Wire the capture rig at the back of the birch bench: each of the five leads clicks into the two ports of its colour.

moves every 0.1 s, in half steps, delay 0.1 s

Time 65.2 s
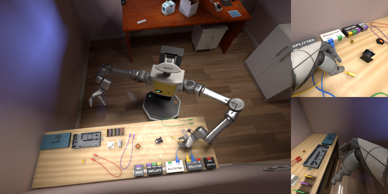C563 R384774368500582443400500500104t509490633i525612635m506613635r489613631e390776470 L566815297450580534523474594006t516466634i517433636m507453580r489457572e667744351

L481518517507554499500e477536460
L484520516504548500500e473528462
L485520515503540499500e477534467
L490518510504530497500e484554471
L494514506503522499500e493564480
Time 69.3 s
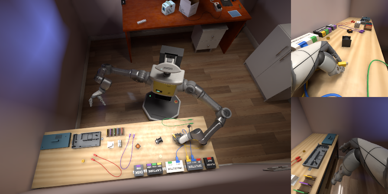C563 R384775368500582443400500500104t509490633i525612635m506613635r489613631e390775470 L560829310458582539569501572007t516467634i516433636m507453580r489457572e671799355

L502464476519502483500t500499500
L502478471524502477500
L502488476522504476500
L503494481519504478500
L503496486513502484500
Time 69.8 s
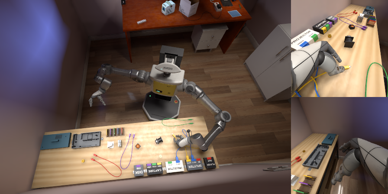C563 R384775368500582443400500500104t509490633i525612635m506613635r489613631e390775470 L561823304473579555569476568007t516466634i516433636m507453580r489457572e663792343

L502498492508500490500
L503498495505500496500
L501498498502500496500
hold
hold
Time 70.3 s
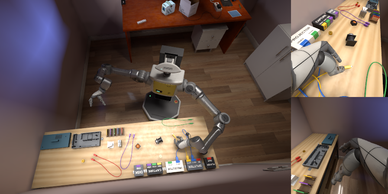C563 R384775368500582443400500500104t509490633i525612635m506613635r489613631e390775470 L562822302479578560567467566007t516466634i516433636m507453580r489457572e659790339

hold
hold
L495502509492506498500
L487504516485512494500
L480506519478516490500
L478508520476518489500
